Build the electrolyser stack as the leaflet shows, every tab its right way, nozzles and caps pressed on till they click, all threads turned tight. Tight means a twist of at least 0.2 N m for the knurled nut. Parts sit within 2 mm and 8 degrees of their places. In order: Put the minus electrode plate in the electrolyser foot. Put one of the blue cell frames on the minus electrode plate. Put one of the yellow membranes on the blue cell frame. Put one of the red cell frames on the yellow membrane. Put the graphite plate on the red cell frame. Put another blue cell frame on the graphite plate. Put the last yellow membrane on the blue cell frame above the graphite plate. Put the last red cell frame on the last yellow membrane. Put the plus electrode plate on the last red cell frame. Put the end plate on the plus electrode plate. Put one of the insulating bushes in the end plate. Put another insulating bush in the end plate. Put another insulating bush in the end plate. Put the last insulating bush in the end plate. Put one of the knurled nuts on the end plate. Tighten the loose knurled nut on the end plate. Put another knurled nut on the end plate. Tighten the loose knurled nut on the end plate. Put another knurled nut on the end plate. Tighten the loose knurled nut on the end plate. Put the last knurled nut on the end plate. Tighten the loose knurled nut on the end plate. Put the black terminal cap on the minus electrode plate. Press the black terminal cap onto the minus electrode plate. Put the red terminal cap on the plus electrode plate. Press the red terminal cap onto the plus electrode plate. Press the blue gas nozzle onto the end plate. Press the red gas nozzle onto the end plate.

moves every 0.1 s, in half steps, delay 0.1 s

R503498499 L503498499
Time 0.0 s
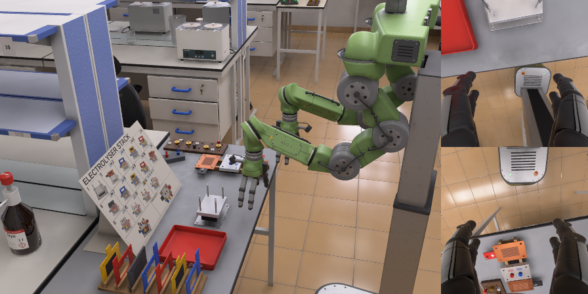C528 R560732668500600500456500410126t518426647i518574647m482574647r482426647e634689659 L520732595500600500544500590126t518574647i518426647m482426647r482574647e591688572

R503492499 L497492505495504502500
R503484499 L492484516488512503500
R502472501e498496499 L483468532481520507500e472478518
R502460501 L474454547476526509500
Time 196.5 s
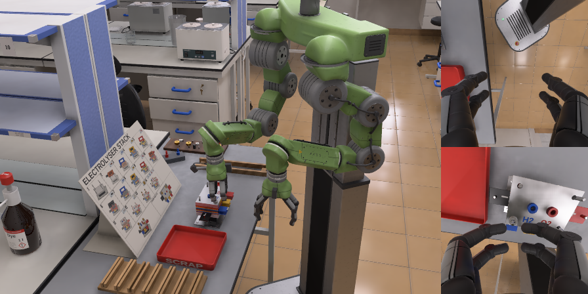C528 R490735599507600499507500600021t518481630i518518630m482518630r482482630e532693658 L536734564500600500596500472093t518554647i518446647m482445646r482555647e609688581

R499438502
R500458500
R500478500
hold
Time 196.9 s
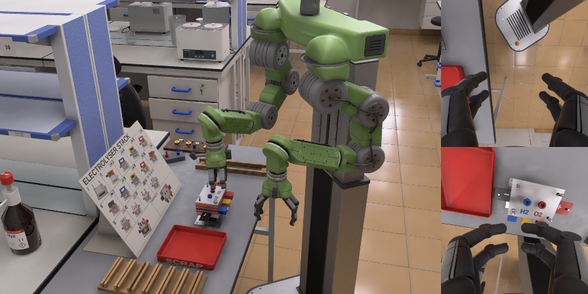C528 R490724599507600499507500600021t518481630i518518630m482518631r482482630e531684657 L537734564500600500596500472093t518554647i518446647m482445646r482555647e609688581

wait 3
L499500502
hold
L501500503
hold
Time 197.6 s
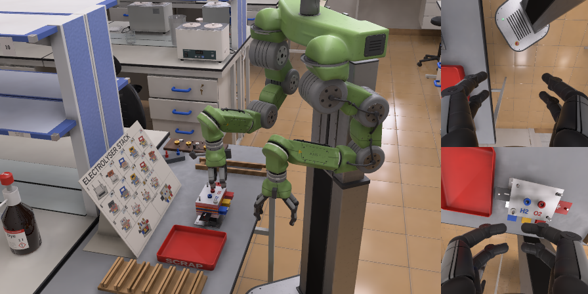C528 R490723599508600499507500600021t518481630i518518630m482518631r482482630e531684657 L536734564500600500596500472093t518554647i518446647m482445646r482555647e609688581

hold
hold
B500500496
B500500484
B500500468
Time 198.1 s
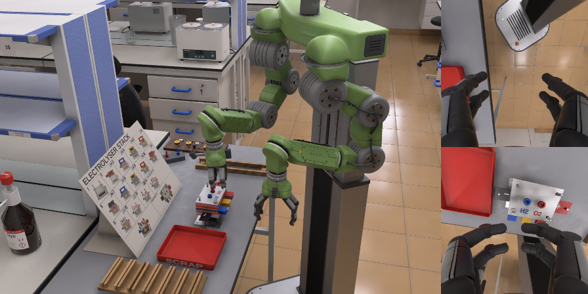C528 R490723599508600499507500600021t518481630i518518630m482518631r482482630e532684657 L536734564500600500596500472093t518554647i518446647m482445646r482555647e609688581

B501500452
B501500440
B501500433
B500500431
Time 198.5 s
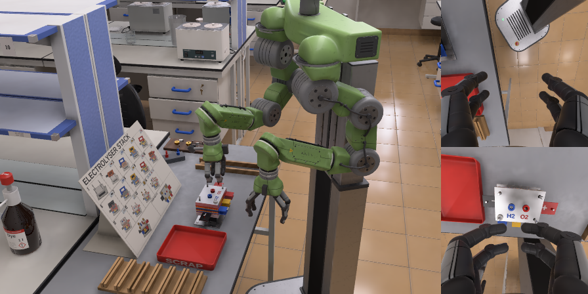C528 R487723610507600499520500598021t518481630i518518630m482518631r482482630e536684662 L529734569500600500591500460093t518554647i518446647m482445646r482555647e603688577

B500500433
B500500441
B501500452
B501500467
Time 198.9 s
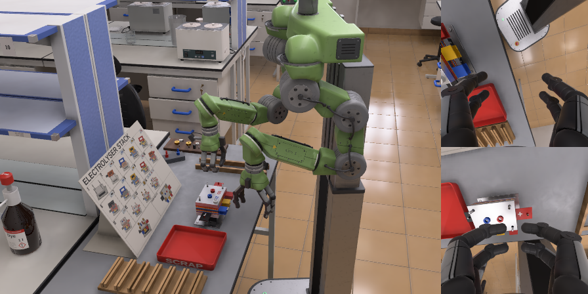C528 R486723629507600497540500592021t518481630i518518630m482518631r482482630e545684669 L518734580500600500581500441093t518554647i518446647m482445646r482555647e591688571

B500500484
hold
hold
hold
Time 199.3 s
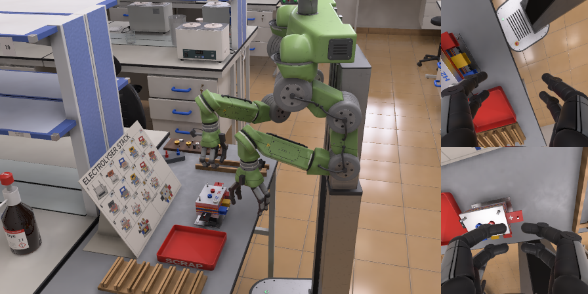C528 R486724632507600496544500590021t518481630i518518630m482518631r482482630e546684670 L516734582500600500578500438093t518554647i518446647m482445646r482555647e590688570

hold
hold
R495502511502514501500i500501500m500501500r500499500 L496502494497514503500
R489506524502532501500e506492507 L494506484490528507500
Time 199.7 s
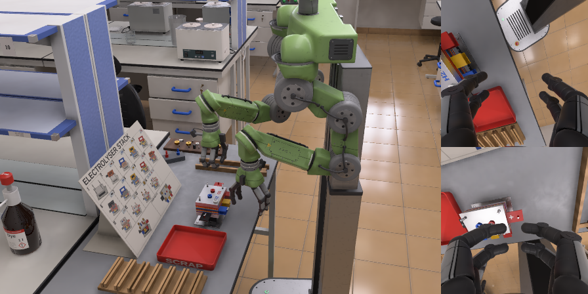C528 R486723632507600497545500589021t518481630i518518630m482518631r482482630e546684670 L516734582500600500578500437093t518554647i518446647m482445646r482555647e590688570

R483508536504548502500 L490512473482544509500
R481510546506560501500 L489514466478556510500
R478512552508568502500 L486516463474560508500
R478514556509570504500 L487516461472562503500
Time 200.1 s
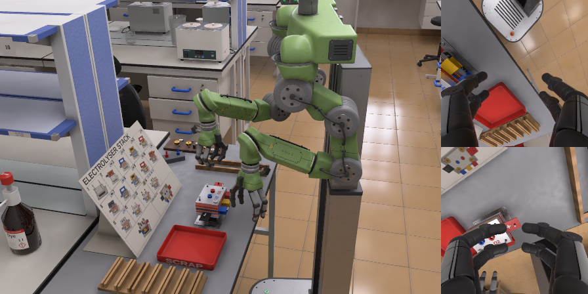C528 R482725641505600498575498566022t518481630i518519630m482519631r482481630e547682672 L513737575492599489552494415093t518554647i518446647m482445646r482555647e592692568

R478514558509570504500 L489518457469562496500
R477512560509568504500 L492520456466558493500
R479512561511568505500 L490520456462556487500
R480512561511568505500 L491518454461554480500
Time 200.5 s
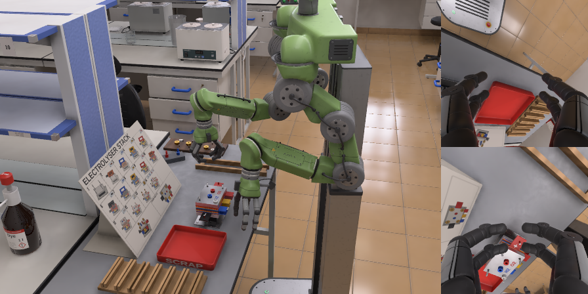C528 R477728653503600502598497520022t518481630i518519630m482519631r482481630e547682673 L511741566486595471510472404093t518554647i518446647m482445646r482555647e592695566

R480512561511568505500 L494520451459548474500
R480512563511568505500 L495520449457542469500
R482512567511568505500 L495520449456536462500
R485512566510568507500 L496520447456530457500
